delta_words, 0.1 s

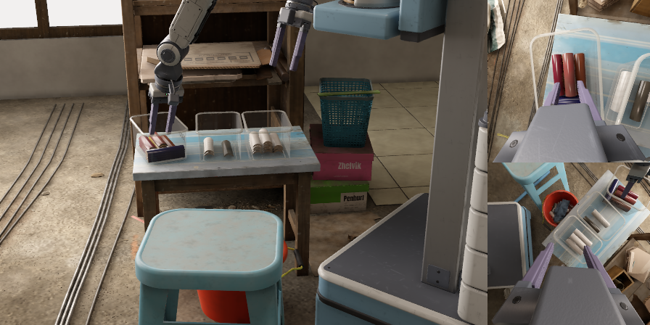R 96 452 1784, -25 94 -24, -68 0 73, 60. L -229 625 1780, -21 94 27, 92 10 38, 34. Camera 1044, 0 38 93, 100 1 0

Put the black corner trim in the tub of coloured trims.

R right 0 L right 20 up 44 near 5 cw 2 open 1
